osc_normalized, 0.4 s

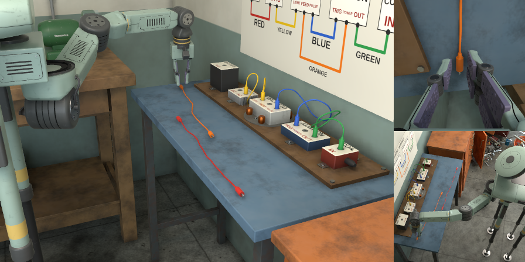R 715 474 44, 2 12 -99, -99 11 0, 23. Base. Camera 235 -1085 542, 30 86 -41, 94 -33 -1

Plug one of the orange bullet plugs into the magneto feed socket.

[-0.003, -0.008, -0.119, 0.000, 0.000, 0.000, 0.62, 0.000, 0.000, 0.000]
